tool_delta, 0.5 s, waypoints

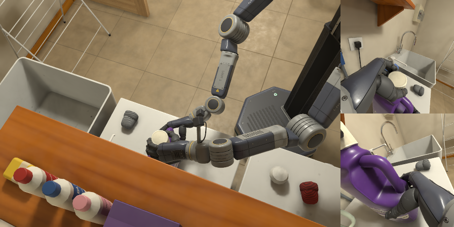R -126 1124 386, -37 48 -80, -91 -3 41, 82, tips 15 -7 125, 20 90 126, 3 90 126, -13 89 122, -28 89 109. L -141 942 351, -44 64 63, 88 16 45, 46, tips 21 -15 125, 21 -76 125, 4 -77 125, -13 -74 121, -28 -74 109. Camera 1214, -10 90 42, 99 11 0

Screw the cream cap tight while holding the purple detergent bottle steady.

R499501500499500500485t502528503i500480499m500490499r500495499l500500500 L501500500497501501486t489467490i500515497m500510498r501503500l500500500
